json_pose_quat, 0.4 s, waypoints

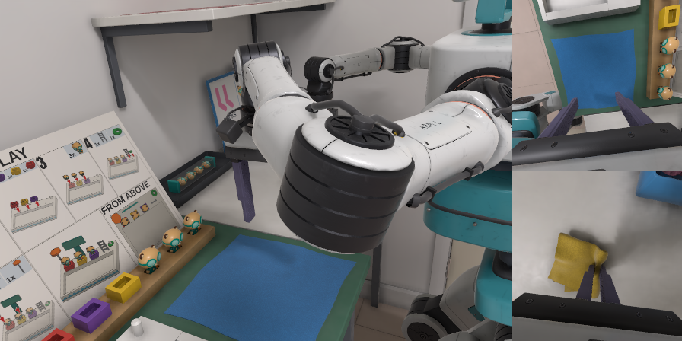R 448 -98 29, 0 0 -100, 18 -98 0, 14. L 318 321 117, 1 -8 -100, 99 16 0, 90. Base. Camera -12 794 459, 56 -73 -40, -81 -58 -8
{"right": {"position": [0.448, -0.098, 0.029], "rotation": [0.002, -0.996, -0.092, -0.002], "gripper": 0.014}, "left": {"position": [0.318, 0.321, 0.117], "rotation": [0.032, 0.648, 0.760, -0.027], "gripper": 0.090}, "base": [0.000, 0.000, 0.000]}

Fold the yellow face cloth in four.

{"right": {"position": [0.449, -0.108, 0.045], "rotation": [0.001, -0.996, -0.092, -0.001], "gripper": 0.048}, "left": {"position": [0.318, 0.320, 0.117], "rotation": [0.031, 0.648, 0.760, -0.026]}}
